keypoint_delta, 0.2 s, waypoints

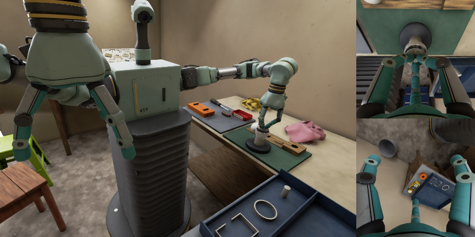R -139 155 234, 0 100 0, 83 0 55, 142, tips 0 -82 147, 71 41 147, -71 41 147. L 390 359 663, -8 100 -6, 89 4 -46, 7, tips 0 11 146, 10 -6 146, -10 -6 146. Base. Camera 489, 1 46 89, 100 -3 0

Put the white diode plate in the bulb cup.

R500500500 L503508502489500500501500494t500492496i490506494m510507494 B500500500
